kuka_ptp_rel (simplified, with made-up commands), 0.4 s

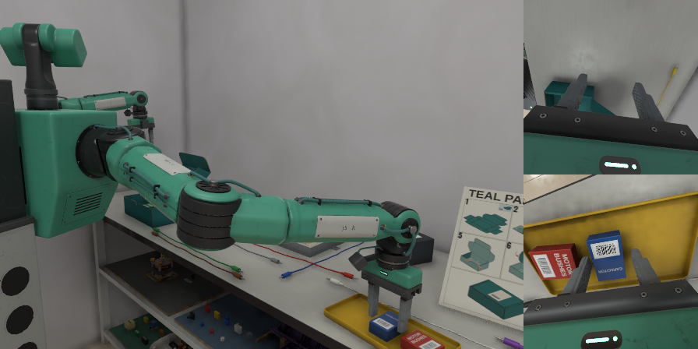R joints 105 122 -107 75 84 -83 -16, 127 -877 813, 0 0 -100, 49 87 0, 60. L joints 102 32 -93 60 96 -94 -84, 762 284 1045, 8 -3 -100, 92 -38 9, 68. Torso joints 562. Base. Camera -639 -919 1254, 90 39 -19, 40 -92 1

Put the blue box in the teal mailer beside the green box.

R: PTP_REL {A1 0.90, A2 0.16, A3 -0.54, A4 -0.35, A5 -0.14, A6 0.20, A7 -0.42}
R: GRIP(54.6)
